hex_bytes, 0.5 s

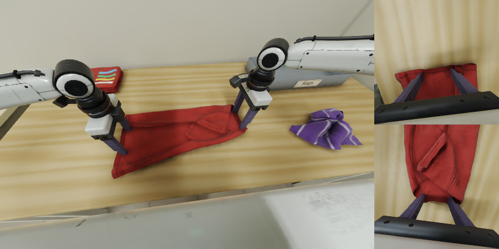R 217 418 333, 0 100 0, -12 0 99, 75. L -230 419 231, 1 100 0, -12 0 99, 90. Base. Head -7 54. Camera 433, 0 81 58, 100 0 0

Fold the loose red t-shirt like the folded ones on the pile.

7FA7FF8038008008006A98047836A48008088027CD800800800800800
